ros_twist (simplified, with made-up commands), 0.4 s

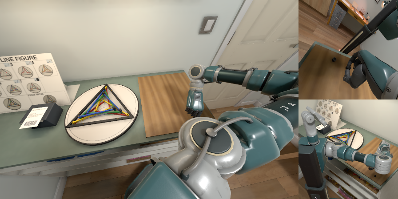R 135 -423 42, -3 4 -100, -64 77 5, 4, tips 18 33 107, 19 58 108, 6 45 63, -10 42 56, -22 42 51. Base. Head -45 51. Camera 103 -59 519, 45 -44 -78, -71 -71 0

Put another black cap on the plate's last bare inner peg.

twist: {linear: {x: 0.164, y: 0.160, z: 0.027}, angular: {x: 0.00, y: 0.00, z: 0.00}}
gripper: {position: 0.000}
thumb: {thumb_x: 0.000, thumb_y: 0.000, thumb_z: 0.000}
index: {index_x: 0.000, index_y: 0.000, index_z: 0.000}
middle: {middle_x: 0.000, middle_y: 0.000, middle_z: 0.000}
ring: {ring_x: 0.000, ring_y: 0.000, ring_z: 0.000}
little: {little_x: 0.000, little_y: 0.000, little_z: 0.000}
cmd_vel: {linear: {x: 0.000, y: 0.000}, angular: {z: 0.000}}
head: {pan: 0.00, tilt: 0.00}
